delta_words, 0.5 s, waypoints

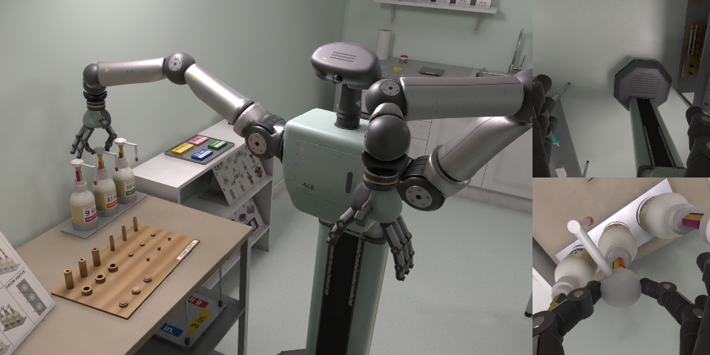R -556 677 1555, -3 100 -3, -78 -4 -62, 33, tips 0 -27 144, 23 78 145, 0 24 146, -23 83 143. L 218 520 758, 0 100 0, -83 0 56, 126, tips 0 76 145, 23 -74 147, 0 -74 147, -23 -74 147. Base. Camera 940, 2 44 90, 100 -5 0

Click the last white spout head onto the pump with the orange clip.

R right 1 down 11 tipaway 0 close 15t500520493i500500500m500469488r500500500 L right 0 tipaway 0 B500500500
